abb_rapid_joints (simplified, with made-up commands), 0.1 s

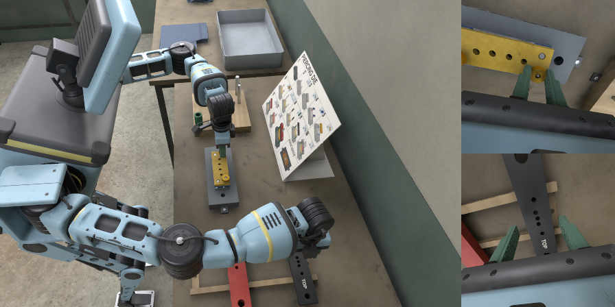R joints 116 30 -87 45 87 -89 -74, 677 -339 888, 0 0 -100, 100 0 0, 66. L joints 117 24 -89 98 89 -90 -106, 495 71 898, 0 0 -100, 0 100 0, 23. Torso joints 383. Base. Camera 446 -709 1757, 7 66 -75, 99 -11 -1
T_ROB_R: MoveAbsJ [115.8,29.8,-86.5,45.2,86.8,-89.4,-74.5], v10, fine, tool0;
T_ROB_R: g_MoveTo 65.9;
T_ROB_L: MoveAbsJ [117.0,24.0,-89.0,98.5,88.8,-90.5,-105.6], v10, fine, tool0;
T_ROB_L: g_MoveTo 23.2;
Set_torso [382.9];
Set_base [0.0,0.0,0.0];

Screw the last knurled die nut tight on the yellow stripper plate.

T_ROB_L: MoveAbsJ [116.9,23.9,-88.9,98.4,88.7,-90.6,-108.0], v10, fine, tool0;
T_ROB_L: g_MoveTo 14.6;
Set_base [0.1,0.0,0.0];
